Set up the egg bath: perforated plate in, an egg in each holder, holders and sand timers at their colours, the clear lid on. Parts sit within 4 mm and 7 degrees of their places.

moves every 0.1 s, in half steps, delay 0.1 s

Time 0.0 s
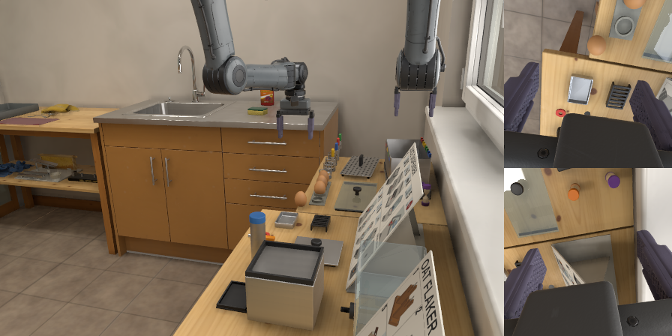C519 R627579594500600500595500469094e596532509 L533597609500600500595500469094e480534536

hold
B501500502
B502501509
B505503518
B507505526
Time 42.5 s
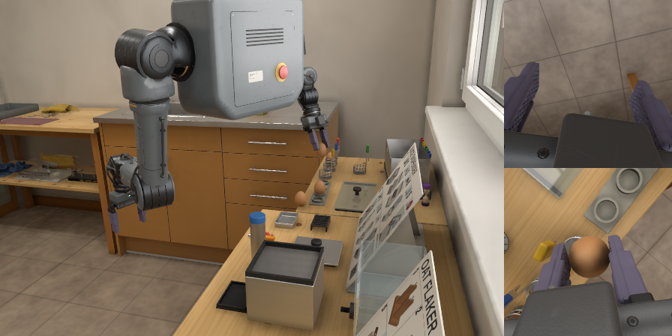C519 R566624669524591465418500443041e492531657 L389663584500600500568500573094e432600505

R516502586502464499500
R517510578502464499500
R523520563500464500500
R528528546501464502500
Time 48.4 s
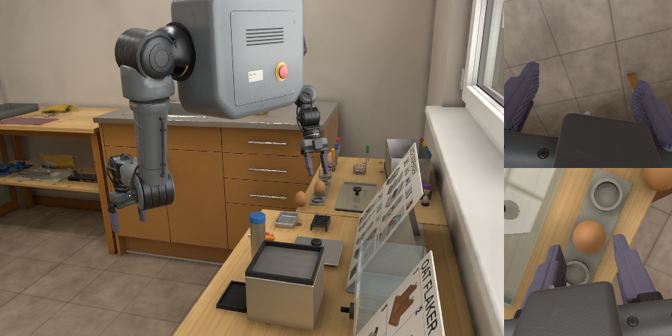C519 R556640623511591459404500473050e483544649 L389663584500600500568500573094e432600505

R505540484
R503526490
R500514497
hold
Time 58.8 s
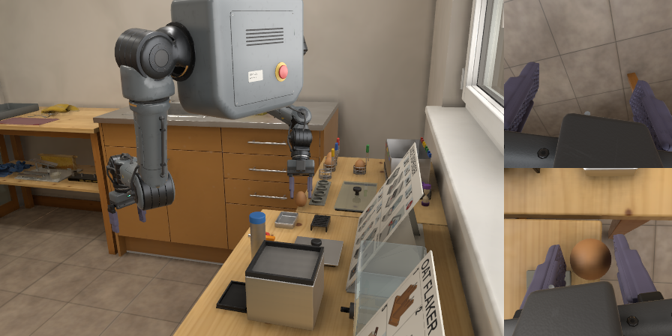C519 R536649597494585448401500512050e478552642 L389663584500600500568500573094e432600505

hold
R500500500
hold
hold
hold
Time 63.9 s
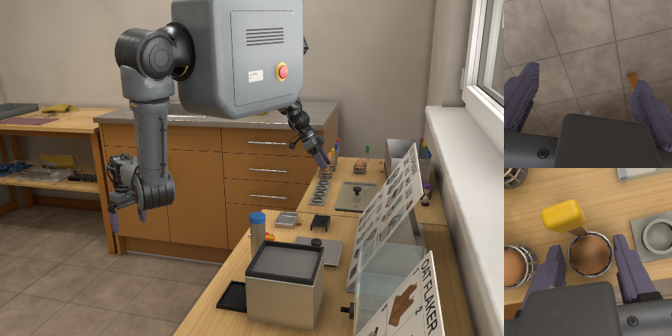C519 R570642671550585483468500405050e478556640 L389663584500600500568500573094e432600505

R491422502498484491500
R506420498497482492494
R513434497497486492500
R510454497498490494500
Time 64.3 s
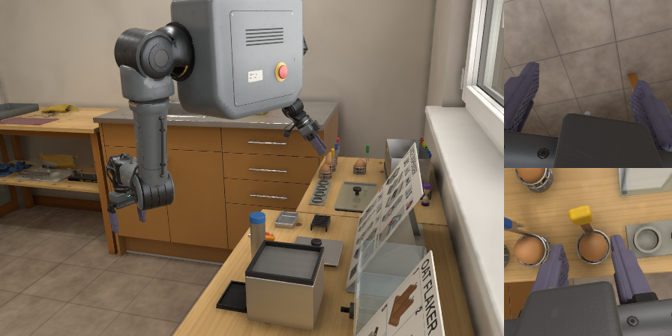C519 R569625671557581489480500402044e471552636 L389663584500600500568500573094e432600505

R505478496
hold
hold
hold
R509514498
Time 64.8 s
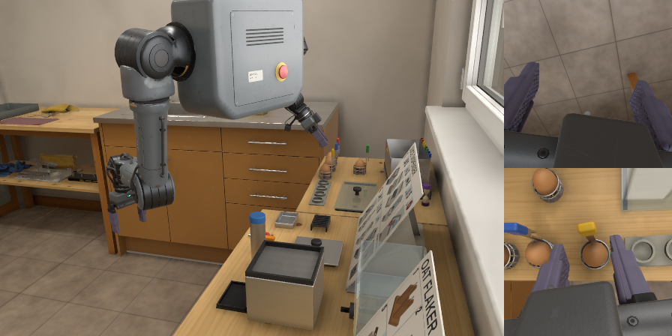C519 R570621671559580490483500401044e470552635 L389663584500600500568500573094e432600505

R520530497e515512506
R529540495
R529542495
R522534496
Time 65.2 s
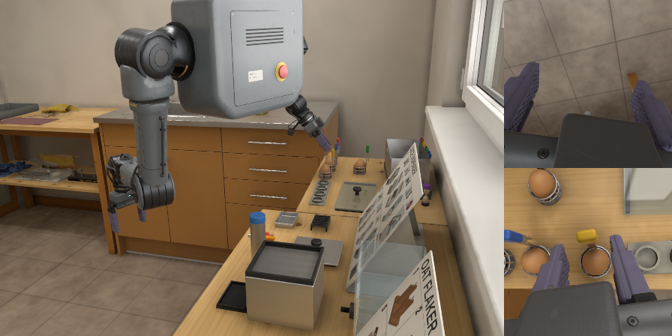C519 R574627670559580490483500401044e475556636 L389663584500600500568500573094e432600505

R514524499
R506512498
hold
R500500500
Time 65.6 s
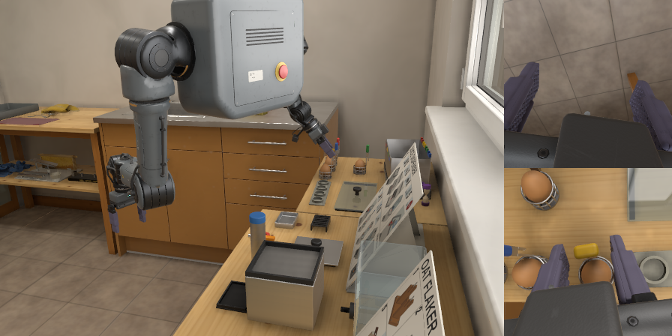C519 R577632669559580490483500401044e476558636 L389663584500600500568500573094e432600505

R500500500502500499469
hold
R500500500500500500500
hold
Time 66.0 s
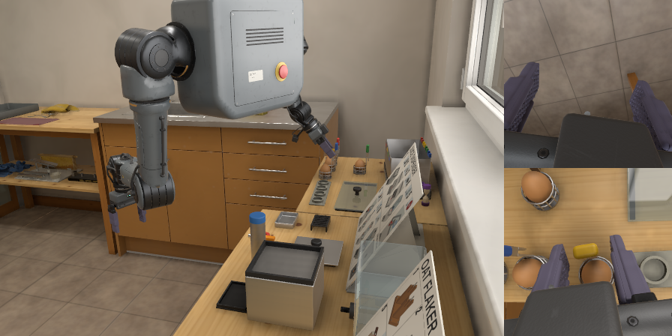C519 R577632669559580490483501401035e476558636 L389663584500600500568500573094e432600505

hold
hold
hold
hold
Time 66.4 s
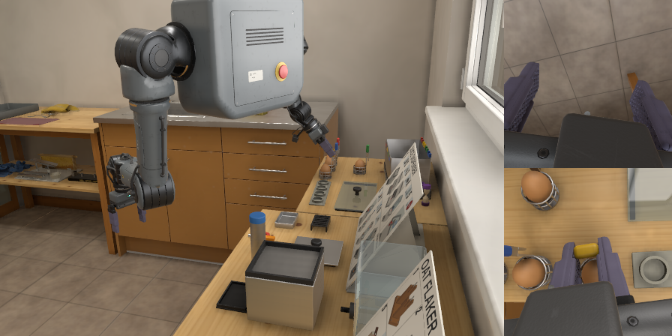C519 R577632669559580490483500401021e476558636 L389663584500600500568500573094e432600505

hold
hold
R498498501
hold
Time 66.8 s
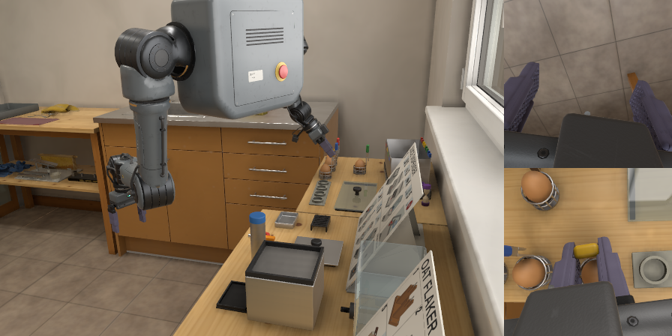C519 R577632669559580490483500401021e476558636 L389663584500600500568500573094e432600505

hold
hold
R500474500
R503446500
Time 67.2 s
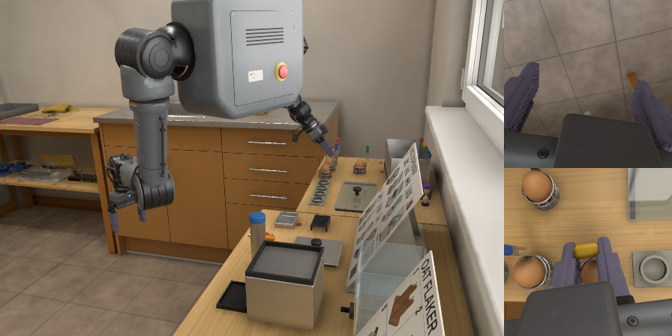C519 R577629669559580490483501401021e476557636 L389663584500600500568500573094e432600505

R513420500500502500500
R524404499
R540402497500502500500
R558412493500504500500
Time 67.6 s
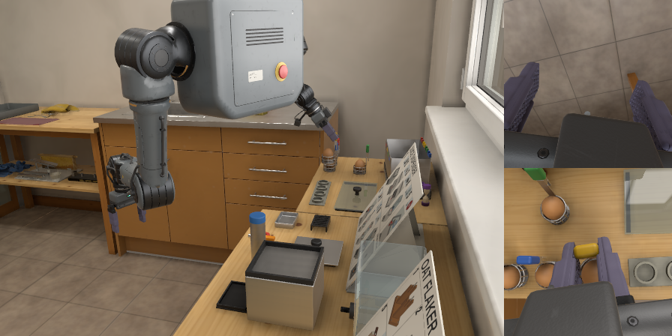C519 R582610669559580490482501402021e476550642 L389663584500600500568500573094e432600505

R577428491
R589444491500502500500e566476553
R598460490500502500500
R604474490500502500500
